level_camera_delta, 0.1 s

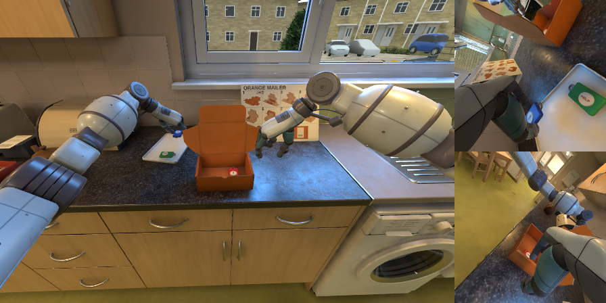R 151 350 506, -1 98 18, -100 0 -8, 31, tips 21 22 153, 22 94 155, 8 54 93. L -252 410 790, 2 87 50, -100 -2 8, 22, tips 22 -30 153, 22 -87 154, 9 -56 78. Base. Head 0 34. Camera 489, 0 56 83, 100 0 0

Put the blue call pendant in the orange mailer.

R500501500500500500499t500500500i500500500m500500500 L499471448500498499485t500489498i501510498m500500501 B500500500 E499500
